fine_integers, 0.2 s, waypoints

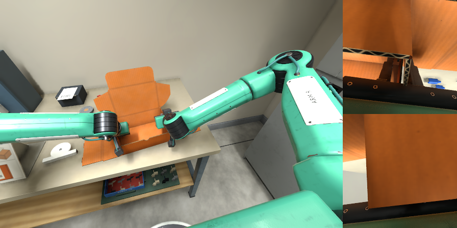R 611 -95 62, 84 8 -53, -9 100 0, 2. L 579 122 18, 50 2 -86, -4 100 0, 26. Base. Camera 134 -20 528, 71 -17 -69, -23 -97 0
61080,-9484,6233,-1024,21316,507,229,57858,12196,1847,-518,26155,186,2578,0,0,0

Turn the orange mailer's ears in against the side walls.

60947,-9535,5779,-1005,21131,470,0,57689,12306,1043,-514,25863,270,1837,-2,-7,4
